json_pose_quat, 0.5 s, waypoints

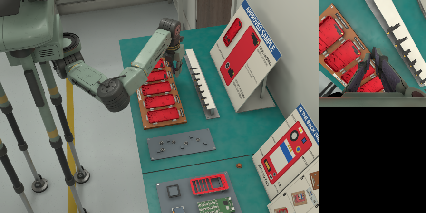R 670 -38 71, 9 12 -99, 80 -60 0, 12. Base. Camera 423 -1399 1203, 9 71 -70, 98 -17 -5
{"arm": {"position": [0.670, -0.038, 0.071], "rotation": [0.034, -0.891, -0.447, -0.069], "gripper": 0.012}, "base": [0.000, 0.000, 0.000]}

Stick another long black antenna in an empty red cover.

{"arm": {"position": [0.643, -0.067, 0.063], "rotation": [0.019, -0.795, -0.606, -0.025], "gripper": 0.007}}
